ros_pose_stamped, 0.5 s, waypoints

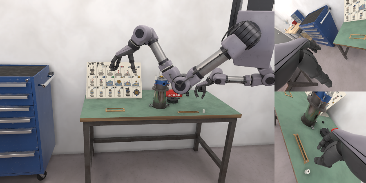R 279 -360 135, 0 0 -100, 95 -32 0, 26, tips 15 26 125, 22 68 125, 5 67 126, -11 40 66, -27 38 60. L 590 285 412, 0 0 -100, -100 0 0, 96, tips 15 12 123, 26 -105 124, 5 -106 125, -16 -106 122, -40 -102 103. Base. Camera 32 1279 653, 41 -86 -30, -90 -44 4
right_pose: {position: {x: 0.2785, y: -0.3603, z: 0.1346}, orientation: {x: 0.812, y: 0.584, z: -0.001, w: 0.000}}
right_gripper: {position: 0.0262}
right_thumb: {thumb_x: 0.0149, thumb_y: 0.0260, thumb_z: 0.1247}
right_index: {index_x: 0.0223, index_y: 0.0676, index_z: 0.1253}
right_middle: {middle_x: 0.0050, middle_y: 0.0669, middle_z: 0.1256}
right_ring: {ring_x: -0.0113, ring_y: 0.0398, ring_z: 0.0658}
right_little: {little_x: -0.0271, little_y: 0.0380, little_z: 0.0598}
left_pose: {position: {x: 0.5897, y: 0.2848, z: 0.4123}, orientation: {x: 0.707, y: -0.707, z: 0.000, w: 0.001}}
left_gripper: {position: 0.0960}
left_thumb: {thumb_x: 0.0150, thumb_y: 0.0120, thumb_z: 0.1231}
left_index: {index_x: 0.0259, index_y: -0.1055, index_z: 0.1244}
left_middle: {middle_x: 0.0050, middle_y: -0.1062, middle_z: 0.1253}
left_ring: {ring_x: -0.0161, ring_y: -0.1063, ring_z: 0.1217}
left_little: {little_x: -0.0397, little_y: -0.1020, little_z: 0.1032}
base: {forward: 0.0000, left: 0.0000, turn_left: 0.000}

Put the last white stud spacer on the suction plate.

right_pose: {position: {x: 0.2193, y: -0.3758, z: 0.0739}, orientation: {x: 0.844, y: 0.536, z: -0.001, w: 0.000}}
right_thumb: {thumb_x: 0.0150, thumb_y: 0.0260, thumb_z: 0.1247}
right_index: {index_x: 0.0221, index_y: 0.0677, index_z: 0.1253}
right_middle: {middle_x: 0.0050, middle_y: 0.0662, middle_z: 0.1256}
right_ring: {ring_x: -0.0114, ring_y: 0.0399, ring_z: 0.0657}
left_pose: {position: {x: 0.5898, y: 0.2851, z: 0.4124}, orientation: {x: 0.707, y: -0.707, z: 0.000, w: 0.000}}
left_index: {index_x: 0.0259, index_y: -0.1054, index_z: 0.1244}
base: {forward: -0.0001, left: -0.0001, turn_left: 0.000}
